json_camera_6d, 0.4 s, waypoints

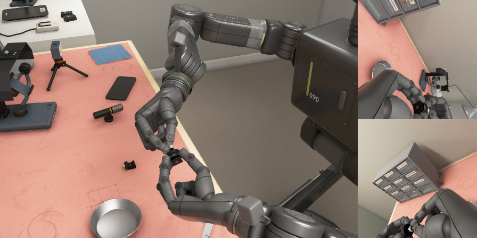R -22 51 608, 33 75 -58, -94 30 -14, 0, tips 11 47 122, 17 50 124, 6 43 70, -9 40 62, -21 39 57. L -6 72 587, -33 -72 61, 84 -52 -15, 15, tips 14 -29 124, 22 -59 126, 6 -60 125, -10 -43 56, -22 -42 51. Camera 616, 0 -81 -58
{"right": {"position": [-0.022, 0.051, 0.608], "rotation": [-0.072, -0.592, -0.802, -0.943, 0.303, -0.139], "gripper": 0.000, "thumb": [0.011, 0.047, 0.122], "index": [0.017, 0.050, 0.124], "middle": [0.006, 0.043, 0.070], "ring": [-0.009, 0.040, 0.062], "little": [-0.021, 0.039, 0.057]}, "left": {"position": [-0.006, 0.072, 0.587], "rotation": [-0.423, -0.466, -0.777, 0.843, -0.516, -0.149], "gripper": 0.015, "thumb": [0.014, -0.029, 0.124], "index": [0.022, -0.059, 0.126], "middle": [0.006, -0.060, 0.125], "ring": [-0.010, -0.043, 0.056], "little": [-0.022, -0.042, 0.051]}}

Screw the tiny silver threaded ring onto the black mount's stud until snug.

{"right": {"position": [-0.019, 0.050, 0.607], "rotation": [-0.279, -0.501, -0.819, -0.902, 0.430, 0.045], "gripper": 0.000, "thumb": [0.016, 0.051, 0.121], "index": [0.019, 0.042, 0.121], "middle": [0.006, 0.043, 0.066], "ring": [-0.010, 0.042, 0.058], "little": [-0.021, 0.040, 0.053]}, "left": {"position": [-0.007, 0.073, 0.588], "rotation": [-0.424, -0.467, -0.776, 0.841, -0.521, -0.147], "gripper": 0.000, "thumb": [0.018, -0.054, 0.116], "index": [0.021, -0.045, 0.120], "middle": [0.005, -0.050, 0.120], "ring": [-0.011, -0.042, 0.056], "little": [-0.022, -0.042, 0.051]}}
